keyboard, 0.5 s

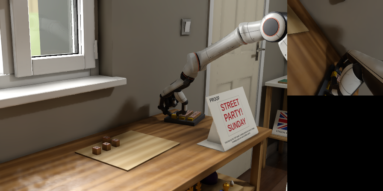R 152 440 1561, 17 98 11, -88 10 46, 10, tips 24 44 155, 25 87 157, 9 64 90, -15 60 80, -31 59 73. Base. Camera 1218, 0 21 98, 100 -1 0

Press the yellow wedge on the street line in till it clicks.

> a1 r6 s1 k7 j9 x1 thumb 0 1 0 middle 0 -1 6 ring 1 -1 2 little -2 -1 2
